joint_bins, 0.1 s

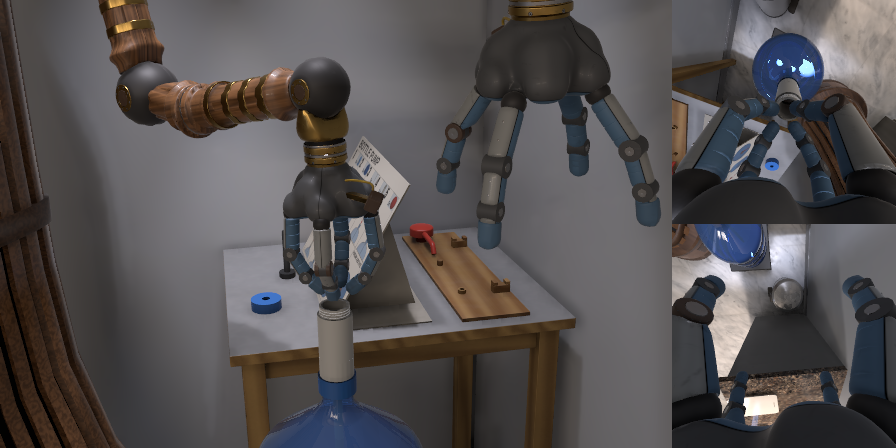R joints -29 63 60 51 -45 -92 5, 881 -114 384, 4 8 -100, 95 -31 1, 195, tips 0 -110 179, 109 0 179, 0 109 179, -109 0 179. L joints -18 9 -4 92 0 -98 121, 589 45 183, 5 -1 -100, 16 -99 1, 29, tips 0 25 178, 23 0 177, 0 -23 177, -22 0 177. Torso joints 643. Base. Camera 946 -871 605, -34 88 -32, 94 35 -3

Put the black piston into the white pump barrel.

128 128 128 128 128 128 128 255 128 128 128 128 128 128 128 128 128 128 128 128 130 114 129 144 119 144 133 30 128 125 127 125 128 126 128 131 126 132 128 126 128 128 128 128
